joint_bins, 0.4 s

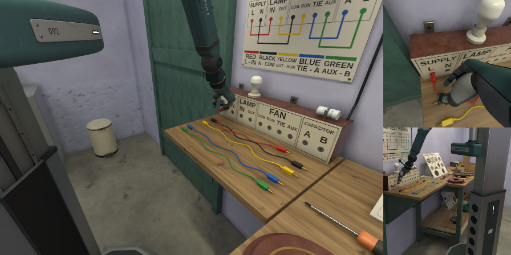R joints -44 72 84 -5 64, 482 456 74, -27 49 -83, 93 -10 -36, 12, tips 15 28 124, 15 66 125, 7 44 74. Torso joints 860. Base. Camera 339 -325 368, 2 89 -45, 100 -3 -2

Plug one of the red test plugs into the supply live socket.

127 127 138 106 74 31 128 128 128 128 128 128 128 128 128 128 128 128 128
